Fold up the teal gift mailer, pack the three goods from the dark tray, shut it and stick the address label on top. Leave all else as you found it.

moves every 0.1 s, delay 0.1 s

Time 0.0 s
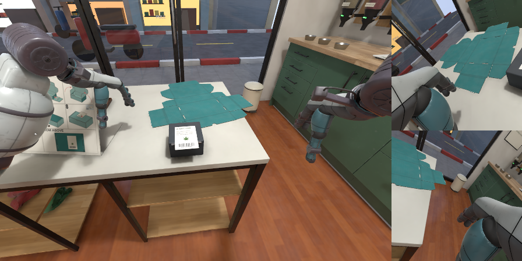C540 R581576332500600500531500595119t521486652i530630654m506630655e654564235 L432577365500600499468499405119t521513652i530370654m506370654e358597286 E518540

hold
R500498500 L500498500e497495499
R500492500e495506503 L500492500e492484497
R500484500e491506504 L500484500e489473495
R500479499e490500504 L499478499e488466494
R500473500e491494504 L500473499e488463495
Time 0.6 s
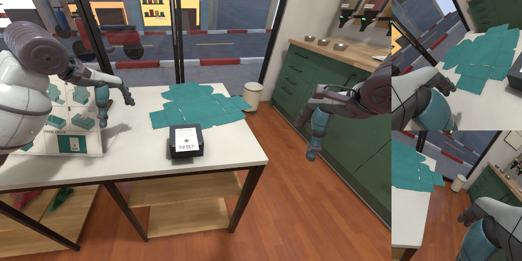C540 R581576332500600500531500595119t521486652i530630654m506630655e652568237 L432576366500600499468499405119t521513652i530370654m506370654e356594285 E518540

R500471500e491492506 L500471500501500500500e489462497
R500474500e492490504 L500474501e492467497
R500478500501500499500e494488502 L500478500e494471496
R499480500e494487501 L500479500e495473497
R500479500e494487502 L500479500e495473497
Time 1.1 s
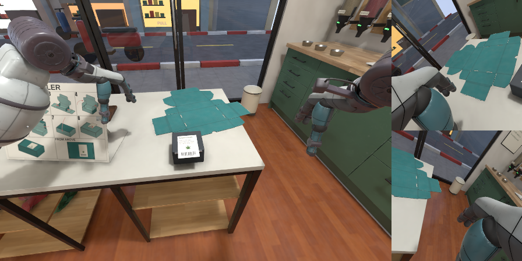C540 R582574335500600501531499595119t521486652i530630654m506630655e649576242 L433574369499600500468500405119t521513652i530370654m506370654e352588287 E518540

R500479500e494487502 L500478500e496473497
R500478501e494486502 L500478500e496472497
R500478501e494486502 L500478500e495471497
R500479500e494487501 L500480500e495472496
R500481499499500500500e493488501 L500480500e495471496
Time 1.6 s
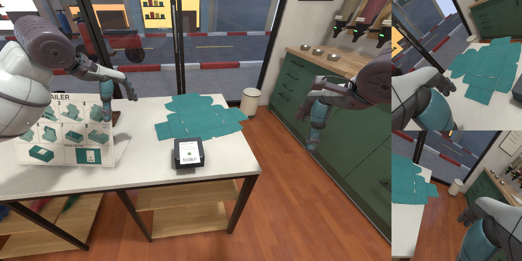C540 R583574338500600501531498595119t521486652i530630654m506630655e647580245 L434574371499600500468500405119t521513652i530370654m506370654e351584288 E518540

R500482500e492489501 L500482500e495471495
R500487500e492493498 L500487500e494473493
R500496500e492501499 Le494481494
Re495505500 L500500500499500500500
hold
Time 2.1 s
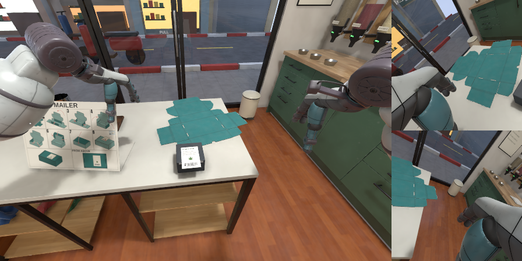C540 R584577340500600501531499595119t521486652i530630654m506630655e644586247 L434577374499600500469500405119t521513652i530370654m506370654e348580288 E518540

R500498501500500500500
hold
hold
E492501
E472505
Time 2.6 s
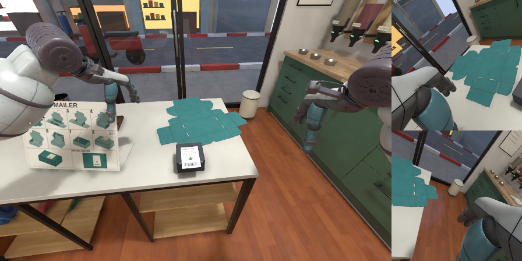C540 R584577340500600500531500595119t521486652i530630654m506630655e643587248 L434578374499600499469499405119t521514652i530370654m506370654e348580288 E518540

E444510
E412516
E383521
E359525
E342528
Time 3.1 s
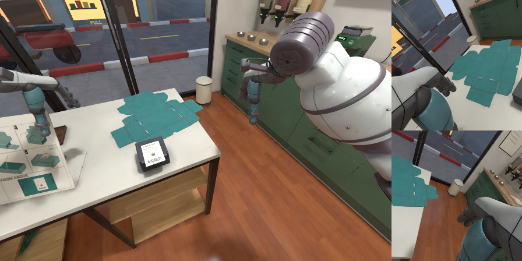C544 R536576364500600500494500600119t521486652i530630654m506630655e626586300 L385576340500600499506499400119t521513652i530370654m506370654e337579228 E496544

E332530
E330530
E337529
E351526
E372522
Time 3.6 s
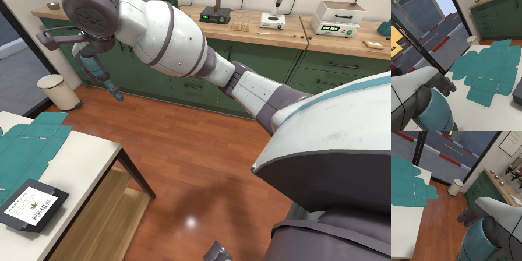C553 R421573346500600500420500560119t521486652i530630654m506630655e528583373 L341573215501600499580499440119t521513652i530370654m506370654e395576106 E446553

E399518
E432512
hold
hold
hold
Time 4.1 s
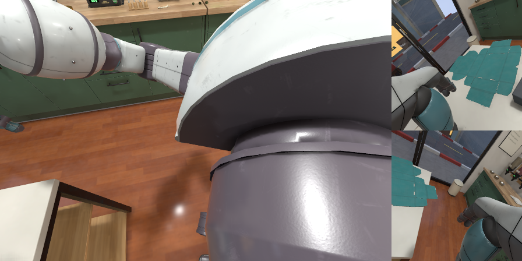C557 R379571302500600500402500520119t521486652i530630654m506630655e465581372 L364572150501600500598499480119t521513652i530370654m506370654e459574074 E421557

hold
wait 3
E505499
E523497
E551494
E584489
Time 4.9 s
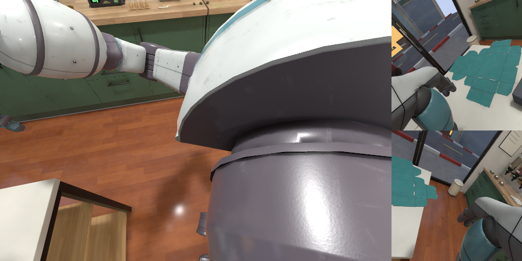C557 R382571306500600500403500523119t521486652i530630654m506630655e469581373 L361572154501600500597499476119t521513652i530370654m506370654e453574076 E423557

E615485
E639482
E654480
E660480
E655480
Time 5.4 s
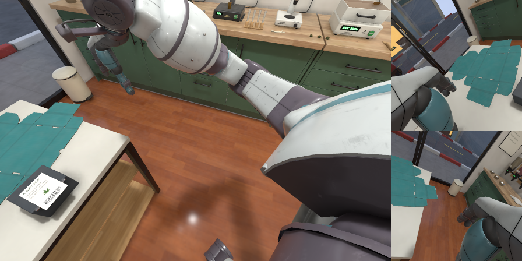C552 R450573361500600500436500577119t521486652i530630654m506630655e560583362 L342573252500600499564499423119t521513652i530370654m506370654e369576134 E460552

E640482
E616485
E584489
E549494
hold
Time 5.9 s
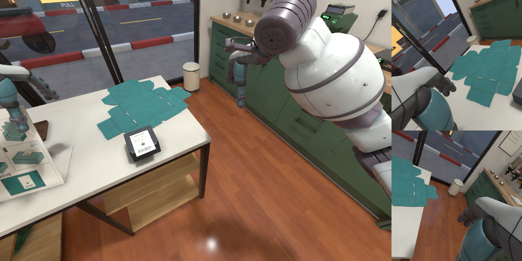C547 R539574364500600500496500600119t521486652i530630654m506630655e627584298 L387575342500600499504499400119t521513652i530370654m506370654e337577232 E497547

hold
hold
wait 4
B500499501
B500497502
B501496503
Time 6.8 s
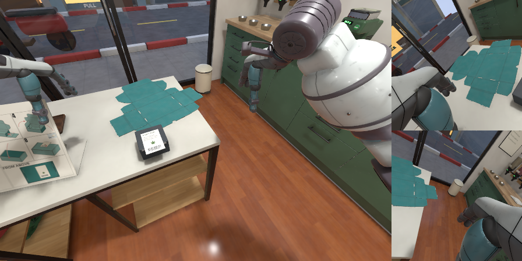C547 R546575362500600500501500600119t521486652i530630654m506630655e631585292 L393575348500600499499499400119t521513652i530370654m506370654e337577240 E500547

B501494504
B502492506
B502490508
B502488509
B502487510
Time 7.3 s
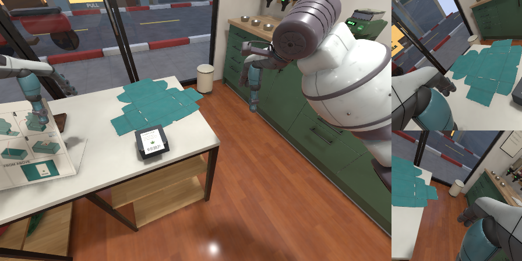C547 R546574362500600501501499600119t521486652i530630654m506630655e631585292 L393575348500600499499499400119t521513652i530370654m506370654e337577240 E500547

B502485511
B503483512
B503482514
B504480515
B504479516
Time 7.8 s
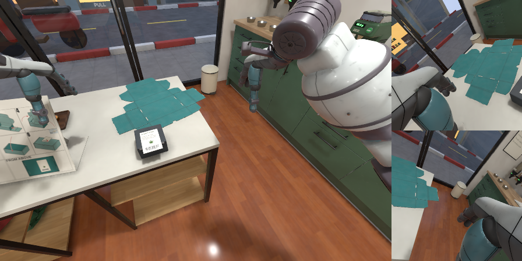C547 R546574362500600501501499600119t521486652i530630654m506630655e631585293 L393575348500600499499499400119t521513652i530370654m506370654e338577239 E500547

B504477517
B504476519
B505474520
B505472521
B506471521
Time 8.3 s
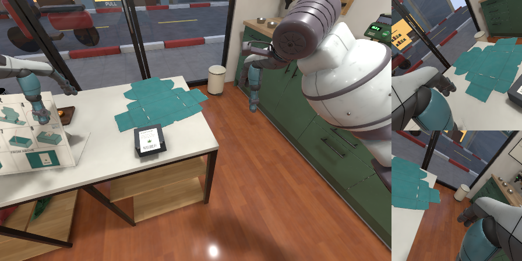C547 R546574362500600501501499600119t521486652i530630654m506630655e631585292 L393575348500600499499499400119t521513652i530370654m506370654e337578240 E500547

B506470522
B506469524
B506468525
B506467525
B506465526
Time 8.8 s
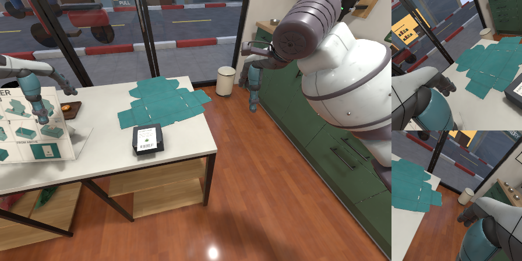C547 R546575362500600500501500600119t521486652i530630654m506630655e631585292 L393575348500600499499499400119t521514652i530370654m506370654e337577240 E500547

B507464527
B507463528
B507463528
B507462529
B508461530
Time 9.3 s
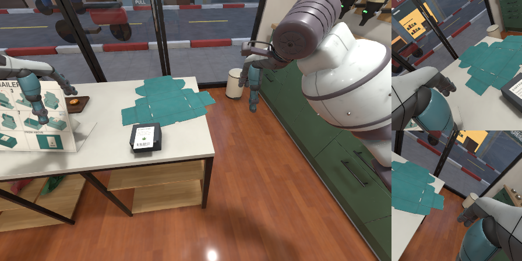C547 R546575362500600500501500600119t521486652i530630654m506630655e631584292 L393575348500600499499499400119t521513652i530370654m506370654e337577240 E500547

B508460530
B508459530
L501500501500500500500 B508459531
B508459532
B508458532
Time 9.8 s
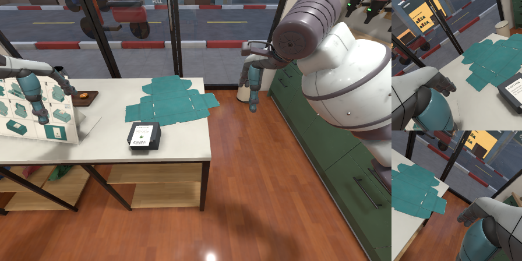C547 R546575362500600500501500600119t521486652i530630654m506630655e632584294 L393575348500600499499499400119t521513652i530370654m506370654e339578238 E500547

B508458532
L500500500 B508457532
B508457532
B509457532
B509458532
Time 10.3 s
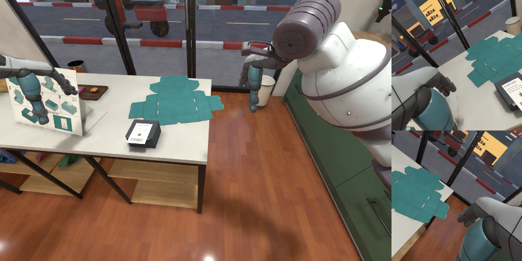C547 R546574362500600500501500600119t521486652i530630654m506630655e631584292 L393575348500600499499499400119t521513652i530370654m506370654e337578240 E500547

B509458532
B508458532
B508457532
B508457532
B508458532
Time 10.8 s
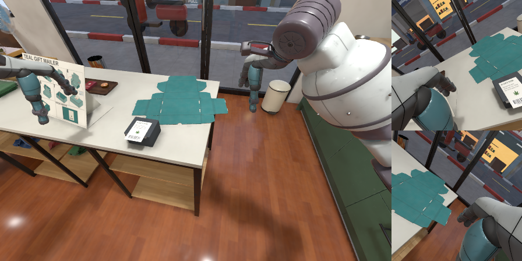C547 R546575362500600500501500600119t521486652i530630654m506630655e631585292 L393575348500600499499499400119t521513652i530370654m506370654e337578240 E500547

B508459531
B508460531
B508460531
B508460530
B507461529
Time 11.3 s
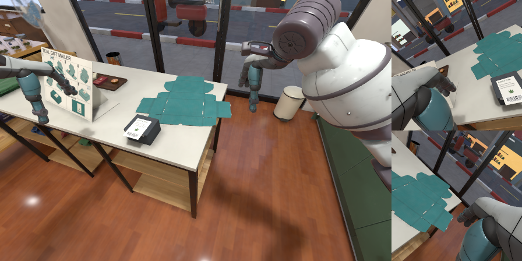C547 R546575362500600500501500600119t521486652i530630654m506630655e632585294 L393575348500600499499499400119t521514652i530370654m506370654e339578238 E500547

B507462529
B507463528
B507463527
B507465527
B507466526
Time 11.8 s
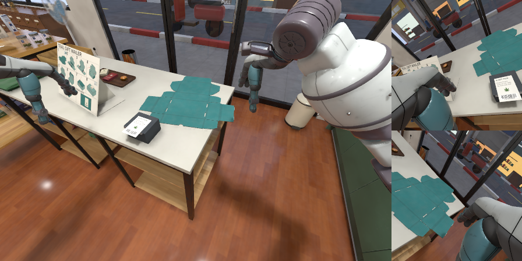C547 R546574362500600500501500600119t521486652i530630654m506630655e631585292 L393575348500600499499499400119t521513652i530370654m506370654e337578240 E500547

B506467525
B506468524
B506469524
B506470523
B505471521
